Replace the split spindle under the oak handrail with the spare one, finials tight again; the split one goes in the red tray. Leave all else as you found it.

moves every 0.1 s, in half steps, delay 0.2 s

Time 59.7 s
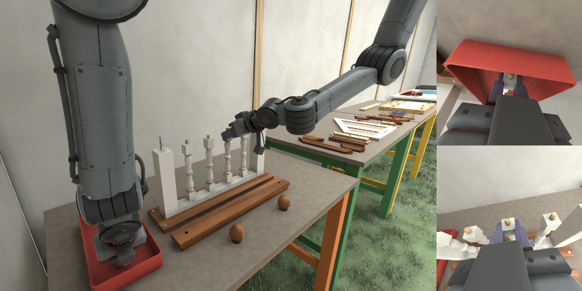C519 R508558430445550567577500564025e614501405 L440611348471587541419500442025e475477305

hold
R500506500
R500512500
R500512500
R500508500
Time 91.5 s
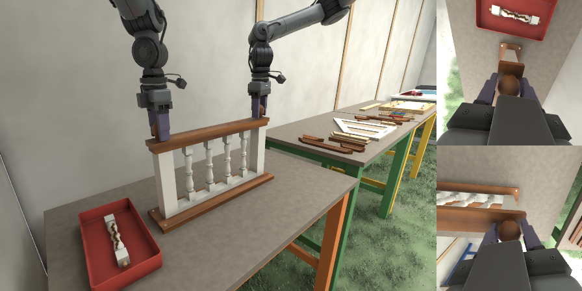C519 R541546456500600500558500581051e607450473 L460546389500600500440500580051e450428334

hold
R500500500500454500500 L500500500501456502500
R500500500500408500500 L500500500501410502500
R500500500500392500500 L499500498500392500500
R500500500500392500500e488472507 L497500499500390500500
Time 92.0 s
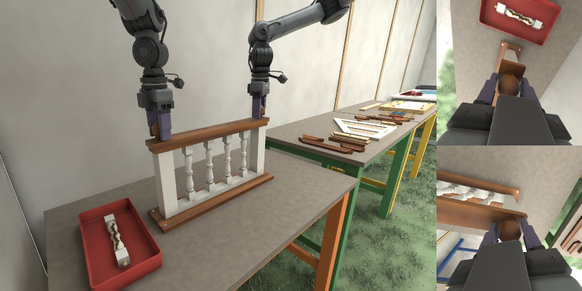C519 R541546456500600500538500593051e606449474 L460546390500600500423500564051e450429334

R500500500500392500500 L498500501500392500500
R498498501500392500500 L500500500500392500500
R500500500500392500500e487470505 L502500499500390500500e503516492
R500500500500392500500 L500500500500392500500
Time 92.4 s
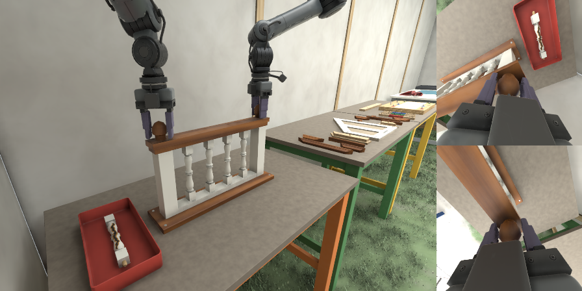C519 R541546456500600500458500591051e604443475 L460546390500600500401500487051e450434330

R500500500500392500500 L501500502501392502500
R499500498500392500500 L500502500501392502500
R500500500500390500500e483466502 L500500500500392500500
R500500500500390500500 L500500500500390500500e503512496
